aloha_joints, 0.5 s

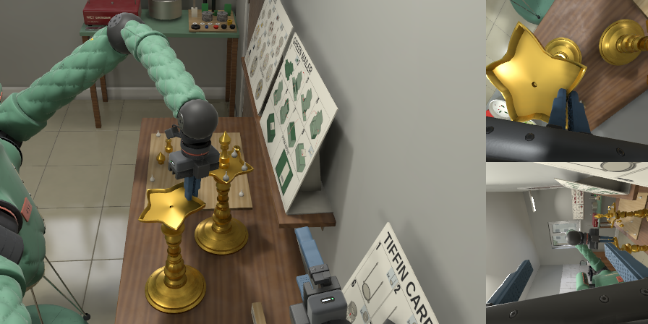R joints 127 79 -97 63 0 97 -160, 625 -750 534, 15 99 7, 17 4 -99, 110. L joints 128 -1 -96 87 133 -86 8, 562 -312 325, -9 -2 -100, 97 23 -9, 5. Torso joints 465. Camera 337 -1176 1087, 31 74 -59, 94 -34 5
[2.233, -0.017, -1.668, 1.520, 2.322, -1.496, 0.136, 0.05, 2.220, 1.386, -1.696, 1.097, -0.001, 1.701, -2.787, 1.00, 0.465]

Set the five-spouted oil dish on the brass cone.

[2.164, -0.008, -1.644, 1.493, 2.388, -1.518, 0.118, 0.00, 2.221, 1.388, -1.695, 1.099, -0.001, 1.701, -2.786, 1.00, 0.466]
